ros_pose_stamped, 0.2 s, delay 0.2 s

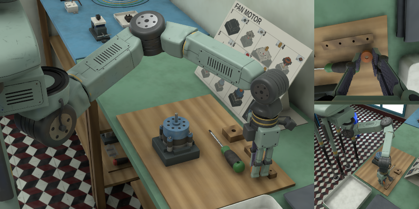R 724 -180 50, 0 0 -100, -17 -99 0, 27. Base. Camera 122 -944 864, 32 77 -55, 92 -38 0
pose: {position: {x: 0.7242, y: -0.1796, z: 0.0496}, orientation: {x: -0.996, y: 0.084, z: -0.001, w: 0.002}}
gripper: {position: 0.0269}
base: {forward: 0.0000, left: 0.0000, turn_left: 0.000}

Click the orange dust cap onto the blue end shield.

pose: {position: {x: 0.6860, y: -0.1347, z: 0.1077}, orientation: {x: -0.996, y: 0.091, z: 0.002, w: -0.002}}
gripper: {position: 0.0177}
